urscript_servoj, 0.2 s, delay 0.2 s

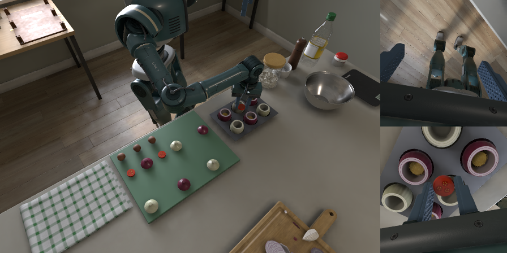R joints 69 39 -67 92 -105 100 -60, 499 -200 1000, -1 0 -100, -95 -31 1, 31. L joints 126 43 -96 108 120 -99 66, 380 163 1231, 0 0 -100, 0 -100 0, 110. Torso joints 468. Base. Camera 556 -894 1748, -23 54 -81, 92 39 0
servoj([1.2117, 0.6784, -1.1686, 1.6048, -1.8413, 1.7496, -1.0419]) # right
rq_move(182) # right
servoj([2.1925, 0.7509, -1.6795, 1.8930, 2.1016, -1.7288, 1.1595]) # left
rq_move(0) # left
set_torso([0.468])
set_base([0.000, 0.000, 0.0000])

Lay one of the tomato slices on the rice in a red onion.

servoj([1.2501, 0.4217, -1.2148, 1.4160, -1.8945, 1.7380, -0.9091]) # right
rq_move(183) # right
